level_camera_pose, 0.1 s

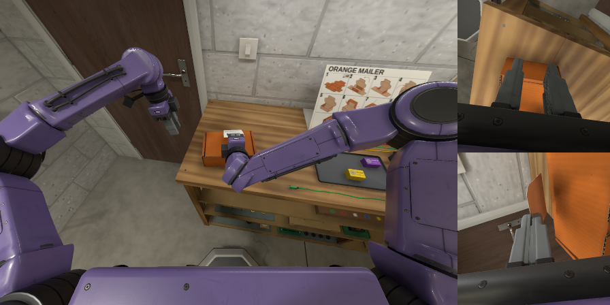R 19 407 389, -4 35 94, 2 94 -35, 0. L -196 382 411, 11 99 0, -4 0 100, 28. Base. Head 0 52. Camera 558, 0 79 61, 100 0 0
R505602347496535594502594465000 L451596353511599500496500600028 B500500500 E500500

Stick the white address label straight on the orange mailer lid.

R505609346496535594502594465000 L465598360505600500496500600028 E500499
